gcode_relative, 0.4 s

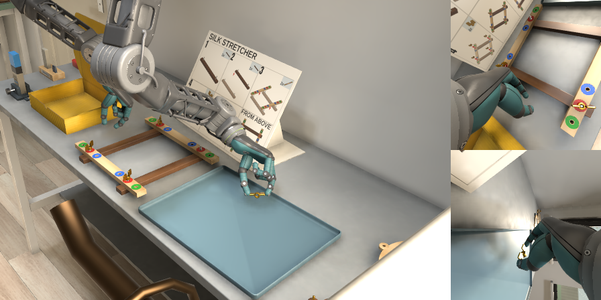R 182 -414 844, -40 -61 -68, 79 -60 7, 21, tips 15 21 124, 15 70 126, 6 44 68, -10 41 61. L -8 79 862, -40 14 -90, -85 31 43, 10, tips 15 -29 124, 16 -64 125, 6 -43 74, -10 -40 66. Base. Camera -451 -1297 1599, 45 74 -51, 85 -52 0

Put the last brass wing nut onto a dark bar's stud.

T1 G91 G1 X-3.0 Y59.7 Z8.6 A9.5 B-26.8 C-2.1 S13.8
T1 M100 (thumb) -1.3 1.0 -0.5
T2 G91 G1 X0.0 Y0.0 Z0.0 A0.0 B0.0 C0.0 S10.1
